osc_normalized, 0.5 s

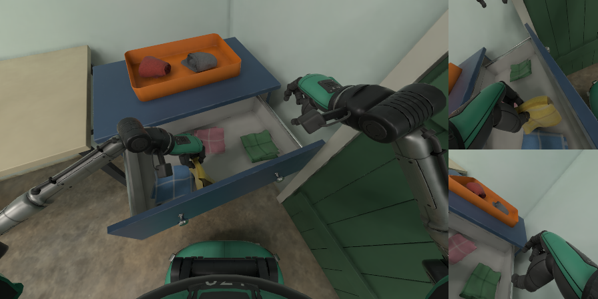R 485 -170 901, 36 9 -93, 90 22 37, 32, tips 15 14 124, 15 79 126, 6 43 74, -10 40 65, -22 40 59. L 415 91 728, -8 -2 -100, -56 83 3, 0, tips 15 -40 123, 16 -54 124, 7 -45 63, -10 -43 56, -22 -42 51. Base. Head 0 45. Camera 171 0 1201, 54 0 -84, 0 -100 0

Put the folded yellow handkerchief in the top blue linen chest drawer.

[0.000, 0.000, 0.000, 0.000, 0.000, 0.000, 0.33, 0.000, 0.000, 0.000, 0.000, 0.000, 0.000, 0.000, 0.000, 0.000, 0.000, 0.000, 0.000, 0.000, 0.000, 0.000, 0.031, -0.054, -0.113, 0.040, 0.029, -0.001, 1.00, 0.000, 0.000, 0.000, 0.000, 0.000, 0.000, 0.000, 0.000, 0.000, 0.000, 0.000, 0.000, 0.000, 0.000, 0.000, 0.000, 0.000, 0.000, 0.000, 0.000]
